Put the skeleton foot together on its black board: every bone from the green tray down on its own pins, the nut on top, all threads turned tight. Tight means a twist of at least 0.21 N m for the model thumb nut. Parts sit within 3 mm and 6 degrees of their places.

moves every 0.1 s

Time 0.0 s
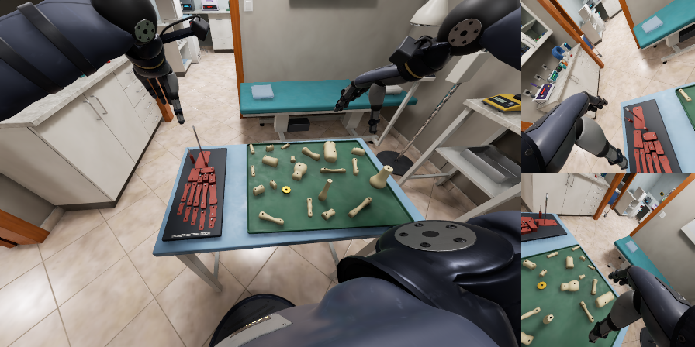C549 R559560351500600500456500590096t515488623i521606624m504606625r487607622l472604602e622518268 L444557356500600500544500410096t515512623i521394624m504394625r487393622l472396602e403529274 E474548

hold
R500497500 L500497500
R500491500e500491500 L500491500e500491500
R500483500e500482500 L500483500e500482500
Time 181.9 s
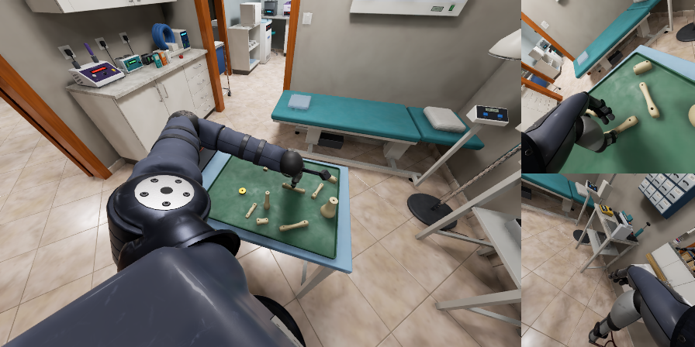C548 R642578187500600500587500550096t515488623i521606624m504606625r487607622l472604602e565518118 L533636360500600500463500407018t515470624i524437625m507437625r491460566l478461559e446569353 E551548

L501501499t500502500i500498500m500498500
L501505500
L500511500
L499513500
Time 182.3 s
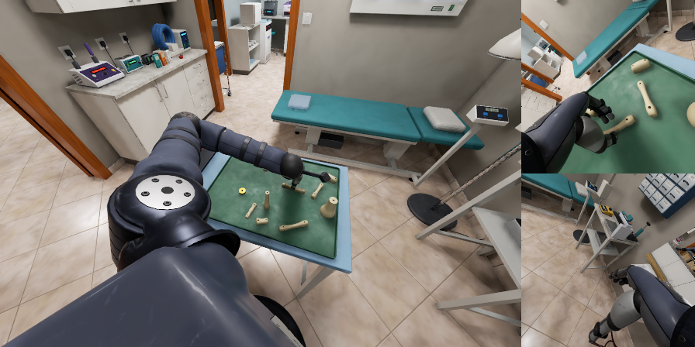C548 R642578187500600500587500550096t515488623i521606624m504606625r487607622l472604602e565518118 L533639359500600500463500407022t515472624i524435625m507435625r491460566l478461559e447570353 E551548

L499512501
L500510500
L500509500
L500506500
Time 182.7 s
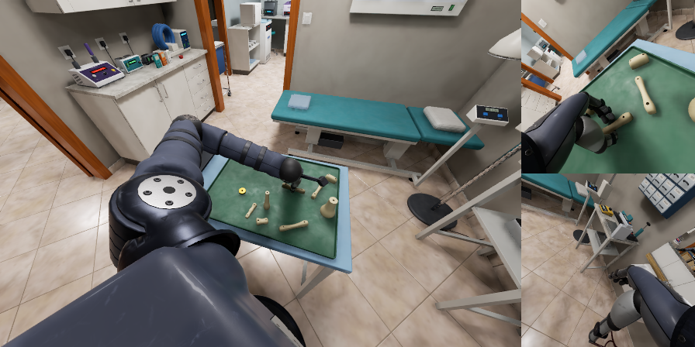C548 R642578187500600500587500550096t515488623i521606624m504606625r487607622l472604602e565518118 L533642359500600500463500407022t515472624i524435625m507435625r491460566l478461559e447572353 E551548

hold
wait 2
Lt500496500i500505500m499505500
hold
Li500505500m500505500
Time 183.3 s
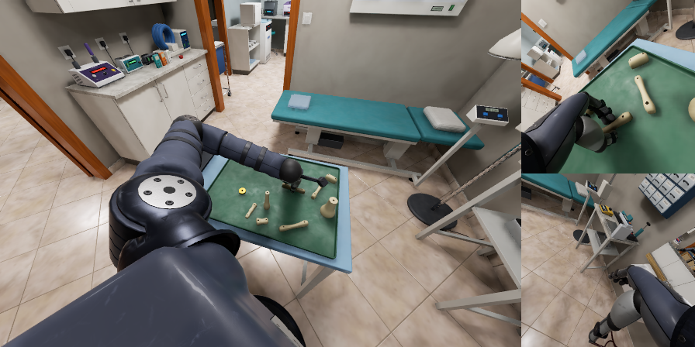C548 R642578187500600500587500550096t515488623i521606624m504606625r487607622l472604602e565518118 L533643359500600500463500407016t515469624i524438625m506439625r491460566l478461559e447572353 E551548

Lt500497500i500505500m500505500
Lt500497500i500505500m500505500
Li500505500m500505500
Lt500501501i500506500m500501500
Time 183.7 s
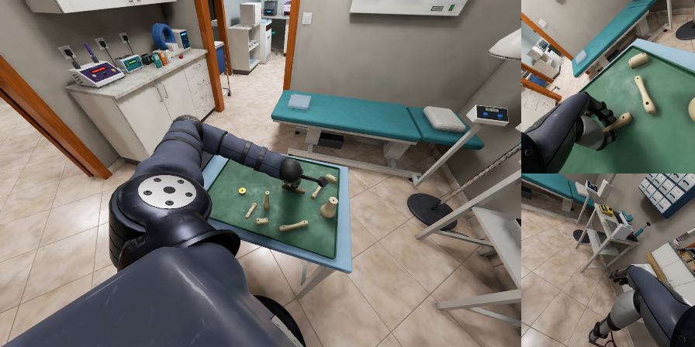C548 R642578187500600500587500550096t515488623i521606624m504606625r487607622l472604602e565518118 L533643360500600500463500407009t515467624i524443626m506443626r491459566l478461559e447572353 E551548

Lt500497499i499502499m500501499
Lt501492497i499502498m500503498r500500498l501499498
Lt501491497r500500497
Lt501492498i499503499m500504499l501499497
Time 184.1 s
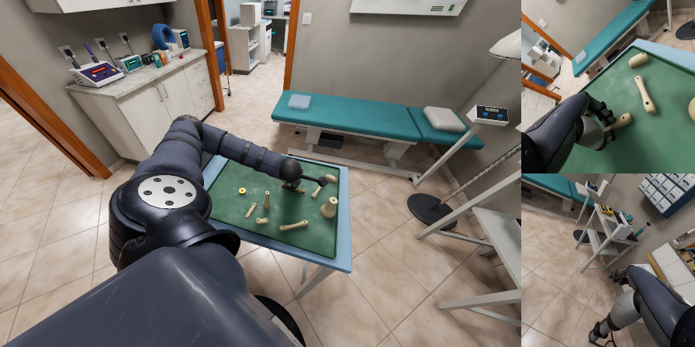C548 R642578187500600500587500550096t515488623i521606624m504606625r487607622l472604602e565518118 L533643360500600500463500407008t515466624i524444625m506444625r491459565l479461558e447572353 E551548

Li499504499r499500497
Lr499500497l500500498
Ll500500498
Lr500500497l500500498
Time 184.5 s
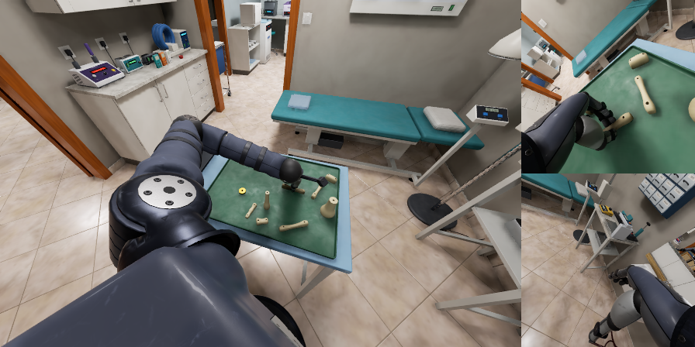C548 R642578187500600500587500550096t515488623i521606624m504606625r487607622l472604602e565518118 L533643360500600500463500407007t515466624i523444625m507444625r490460561l479460555e447572353 E551548

Ll501501500
hold
Ll501500501
Ll501500501
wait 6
L499495500
L499489500
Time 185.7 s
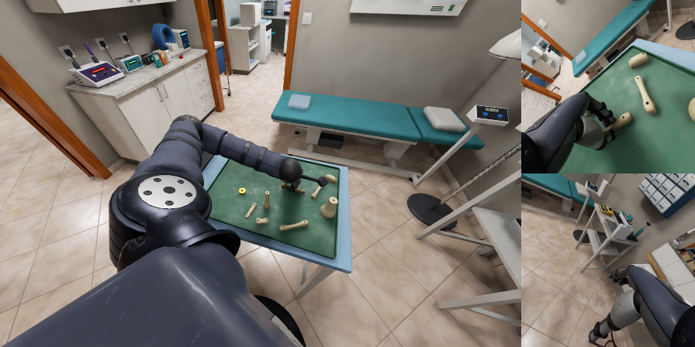C548 R642578187500600500587500550096t515488623i521606624m504606625r487607622l472604602e565518118 L533643359500600500463500407007t515466624i523444625m507444625r490460559l479461555e447572353 E551548

L499485501
L496485501500501500500
L488488502500504500500
L480490503500507500500
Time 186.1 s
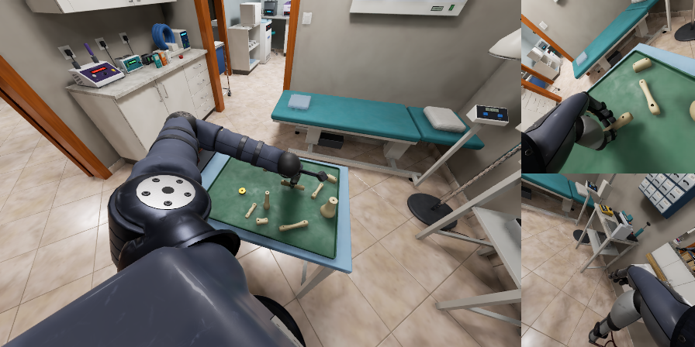C548 R642578187500600500587500550096t515488623i521606624m504606625r487607622l472604602e565518118 L530637360500600500461500408007t515466624i523444625m507444626r490460559l479461555e443569353 E551548

L470490505500511500500
L461489506500514500500
L450486508500517500500
L443484510500519500500
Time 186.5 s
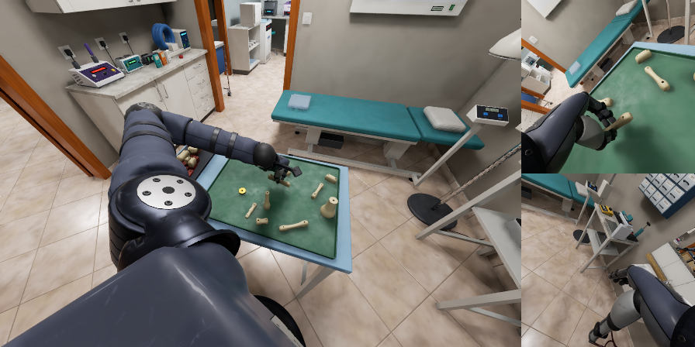C548 R642578187500600500587500550096t515488623i521606624m504606625r487607622l472604602e565518118 L514632362500600500443500418007t515466624i523444625m507444626r490460559l479461555e423558345 E551548

L439484510499520500500
L441485509499521500500e453465453
L450487509500518500500e468467461
L460490508500514500500e482471472
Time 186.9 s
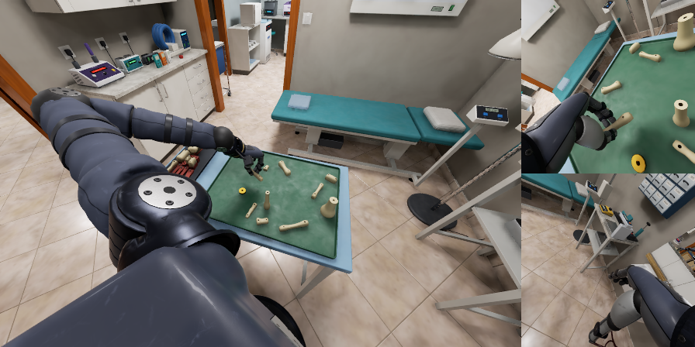C548 R642577187500600500587500550096t515488623i521606624m504606625r487607622l472604602e565518119 L490625366500600500422500437007t515466624i523444625m507444626r490460559l479461555e403543326 E551548

R501500500 L464493507499512500500e490473479
L465494507500512500500e492479481
L465494507500512500500e488493479
L466494506500511500500e484509477
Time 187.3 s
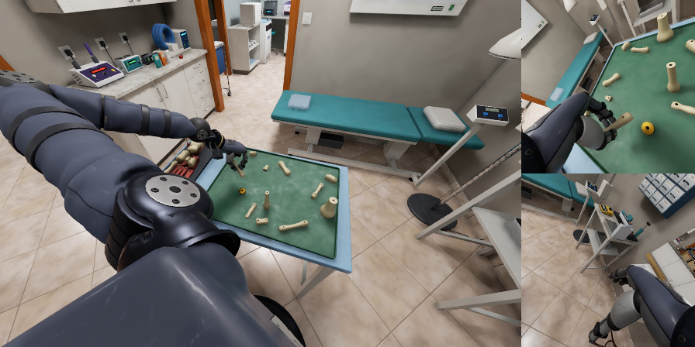C548 R642578187500600500587500550096t515488623i521606624m504606625r487607622l472604602e565518118 L474622369499600500413499451007t515466624i523444625m507444626r490460559l479461555e398535317 E551548

L467495505500512500500e484517478
L459495507500515500500
L447495509500519500500
L439495510500522500500e490526485
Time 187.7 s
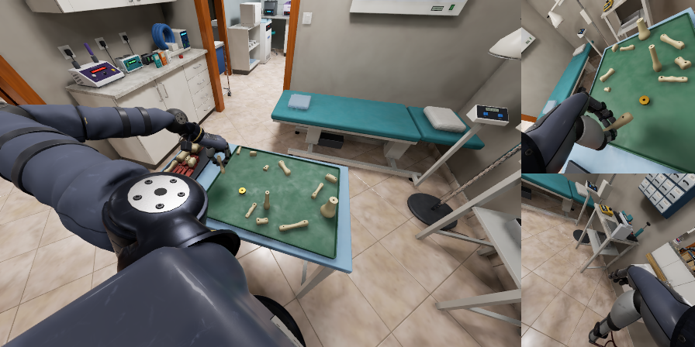C548 R642577187500600500587500550096t515488623i521606624m504606625r487607622l472604602e565518118 L456620372500600501404500471007t515466624i523444625m507444626r490460559l479461555e392542307 E551548

L437497510499523500500e495523494
L437498511499522501500
L437500512500522501500
L437501512500522501500
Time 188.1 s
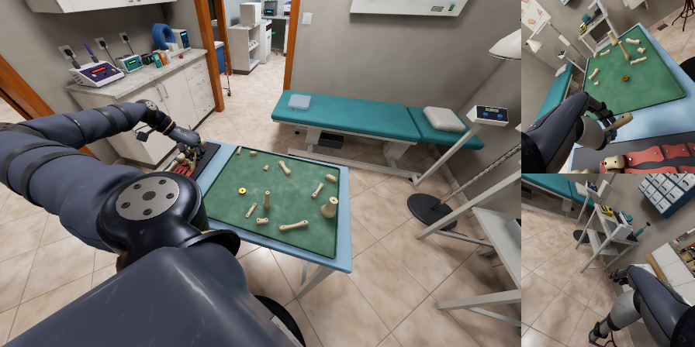C548 R642577187500600500587500550096t515488623i521606624m504606625r487607622l472604602e565518118 L433619376501600500400501499007t515466624i523444625m507444626r490460559l479461555e391551307 E551548

L437502511500522501500
L444514509499520502500
L455529508499516502500
R500500501 L472534506500510502500
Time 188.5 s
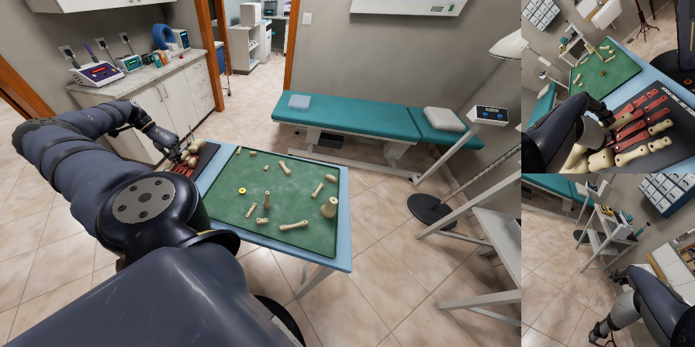C548 R642577187500600500587500550096t515488623i521606624m504606625r487607622l472604602e565518119 L406625380502600500405501531007t515466624i523444625m507444626r490460559l479461555e397555319 E551548

L488531503500505502500
L497521501
hold
hold
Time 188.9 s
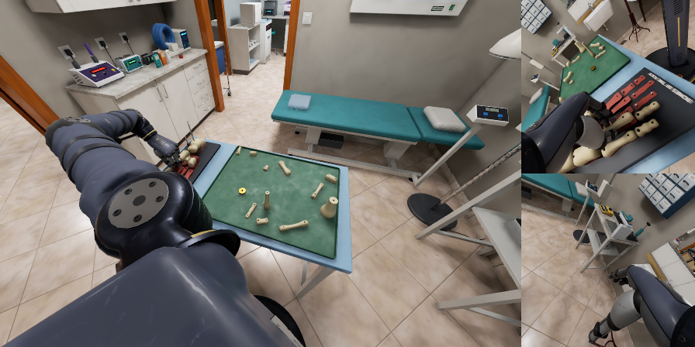C548 R642577187500600500587500550096t515488623i521606624m504606625r487607622l472604602e565518118 L403634381500600500406500535007t515466624i523444625m507444626r490460559l479461555e401558324 E551548

hold
L500502500
L500504500499501500500
L500504500499502499500
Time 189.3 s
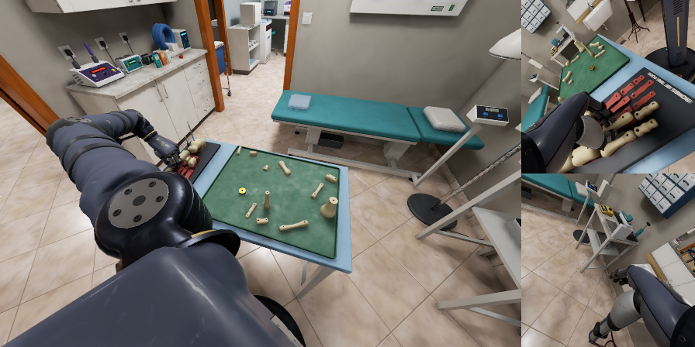C548 R642578187500600500587500550096t515488623i521606624m504606625r487607622l472604602e565518118 L403635381500600500406500535007t515466624i523444625m507444626r490460559l479461555e401558325 E551548

L500504500
L500504500
L500504500500501500500
L500504500
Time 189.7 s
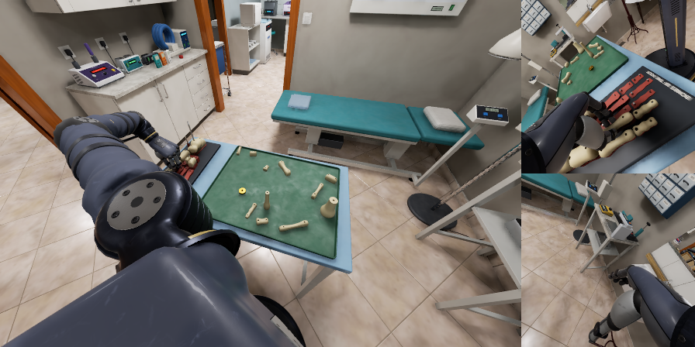C548 R642578187500600500587500550096t515488623i521606624m504606625r487607622l472604602e565518118 L403637381501600499407501537007t515466624i523444625m507444626r490460559l479461555e403559327 E551548

L500503500
hold
hold
hold
Lt500496499i500502499m500502499
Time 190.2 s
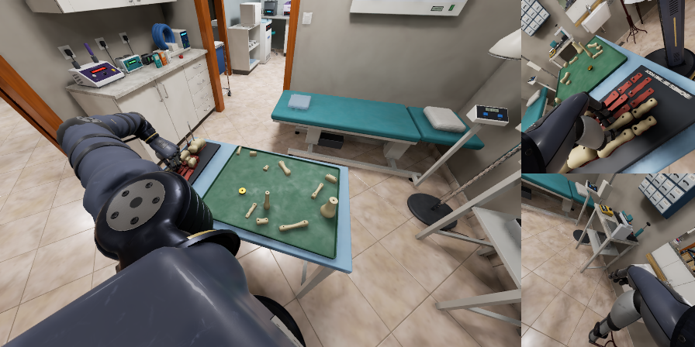C548 R642578187500600500587500550096t515488623i521606624m504606625r487607622l472604602e565518118 L403638381501600499407501537007t515466624i523444625m507444626r490460559l479461555e403559327 E551548

Lt501500500i500500501m500501500
Lt500502500i500498500m500498500
Lt500503500i500497500m500497500
Lt500503500i500496500m500496500
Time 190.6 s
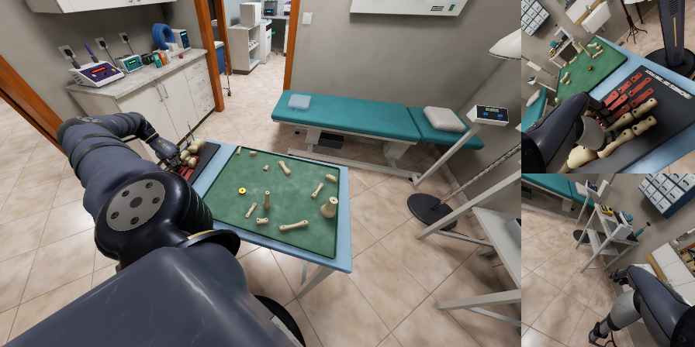C548 R642578187500600500587500550096t515488623i521606624m504606625r487607622l472604602e565518118 L403638381501600499407501537012t515469624i524442625m507442626r490460559l479461555e403559327 E551548

Lt500502500i500495500m500494500r500500502l500500501
Lt499500500l500500502
hold
L500498500r500500501
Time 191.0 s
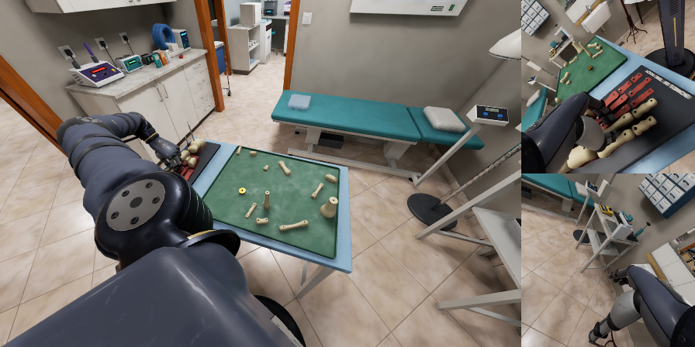C548 R642578187500600500587500550096t515488623i521606624m504606625r487607622l472604602e565518118 L403638381501600499407501537017t515469624i524438626m507437626r490460561l479461557e403559327 E551548

L500492500
L501488499r500500502l500500501
L501486499l500500502
L505488498r500500502
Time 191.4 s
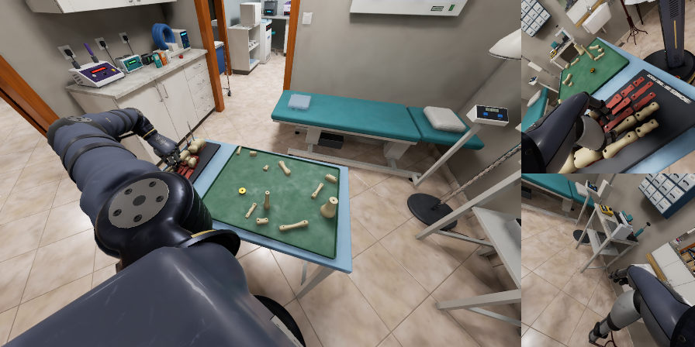C548 R642578187500600500587500550096t515488623i521606624m504606625r487607622l472604602e565518118 L403633381501600499407501537017t515469624i524437626m507437626r490460563l479461558e401558325 E551548

L513491496r500500502
L521495492500501500500r500500502
L527498490500502500500r500500502
L535499487500502500500
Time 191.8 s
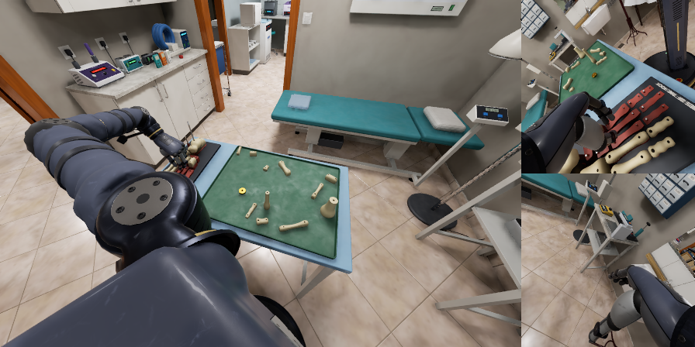C548 R642577187500600500587500550096t515488623i521606624m504606625r487607622l472604602e565518118 L411631378500600499408501539017t515469624i524437626m507437626r490460565l479461559e398556320 E551548

L544500484500502500500
L552500481500503499500
L556500479500503499500
L558500479500503500500
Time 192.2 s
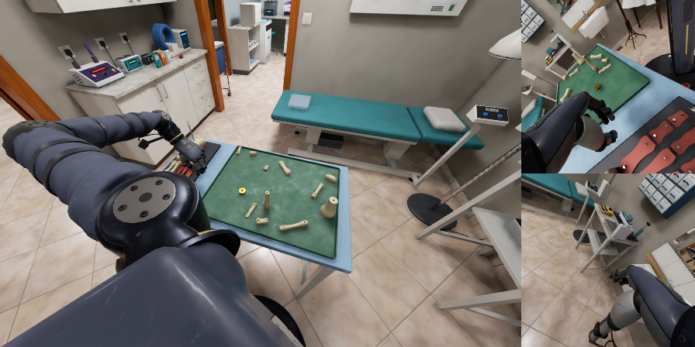C548 R642578187500600500587500550096t515488623i521606624m504606625r487607622l472604602e565518118 L435631369500600500410500543017t515469624i524437626m507437626r490460566l479461559e395554315 E551548

L558500479500503500500
L559500481500503499500
L559500482500503499500
L560500484500503499500
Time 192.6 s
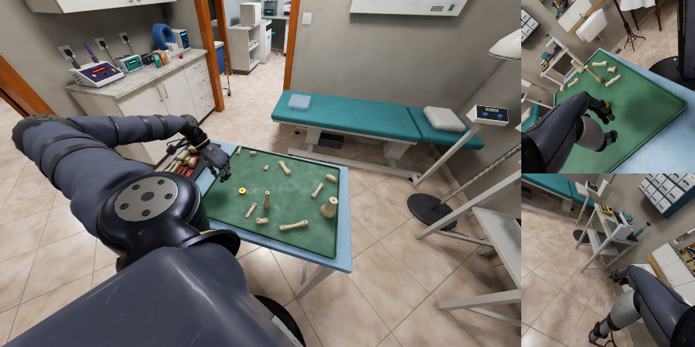C548 R642578187500600500587500550096t515488623i521606624m504606625r487607622l472604602e565518119 L458631362500600500411500546017t515469624i524437626m507437626r490460566l479461559e397553318 E551548

L560501486500503499500
L560501488500503500500
L561500490500503500500
L561500492500503499500
